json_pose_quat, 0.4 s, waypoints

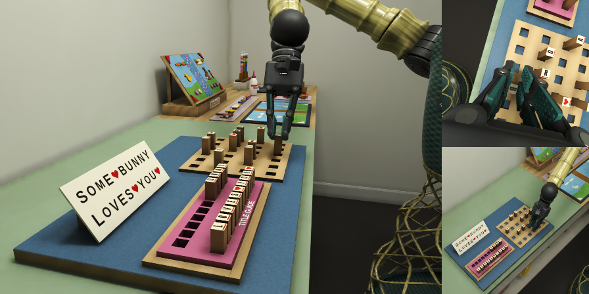R 626 27 855, 18 38 -90, 90 -43 0, 15. Camera 866 703 1036, -16 -94 -30, -99 16 1
{"arm": {"position": [0.626, 0.027, 0.855], "rotation": [0.115, -0.824, -0.523, -0.185], "gripper": 0.015}}

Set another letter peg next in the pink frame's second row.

{"arm": {"position": [0.665, 0.076, 0.913], "rotation": [0.110, -0.821, -0.527, -0.189], "gripper": 0.008}}
